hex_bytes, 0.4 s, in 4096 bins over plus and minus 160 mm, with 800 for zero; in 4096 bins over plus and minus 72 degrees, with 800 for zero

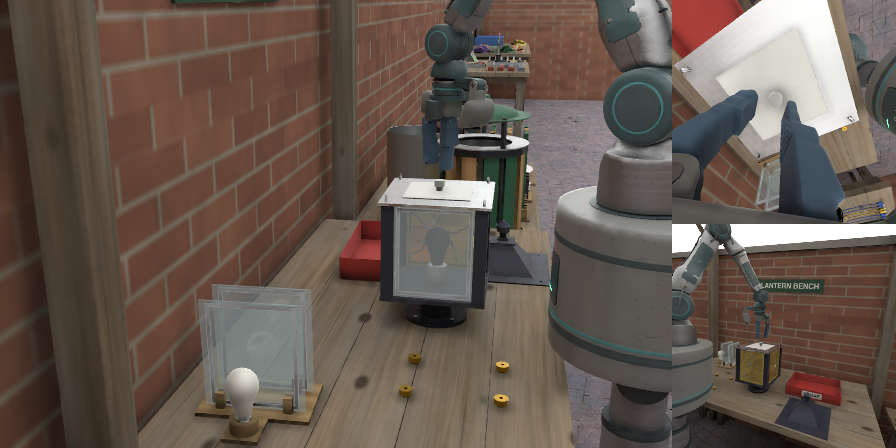R 225 333 1534, 0 100 1, 53 1 -85, 34. Base. Camera 684, 0 29 96, 100 1 0

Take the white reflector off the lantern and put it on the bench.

8017DD9C1800800800A08800800800
